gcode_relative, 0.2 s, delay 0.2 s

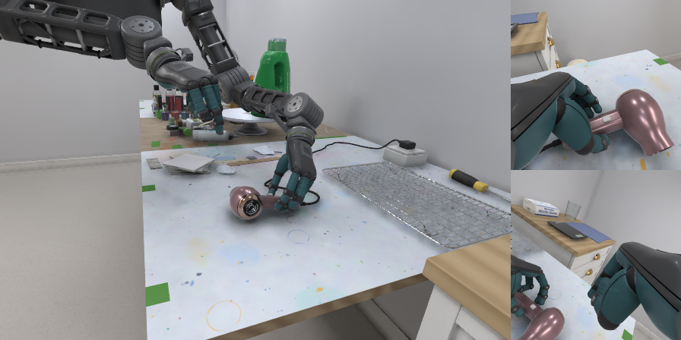R 594 203 189, 24 31 -92, 89 31 34, 0, tips 21 44 81, 18 48 125, 6 44 74, -10 40 66. L 606 328 32, -1 -48 -88, -100 2 0, 35, tips 16 -24 124, 24 -73 125, 6 -74 124, -10 -40 65. Camera 1087 80 308, -86 35 -36, 36 93 4

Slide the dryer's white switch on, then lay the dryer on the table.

T2 G91 G1 X0.0 Y0.0 Z0.0 A0.0 B0.0 C0.0 S26.3
T2 M100 (thumb) 0.6 -1.9 -0.3
T2 M100 (index) 0.0 3.1 -0.5
T2 M100 (middle) 0.0 4.6 0.1
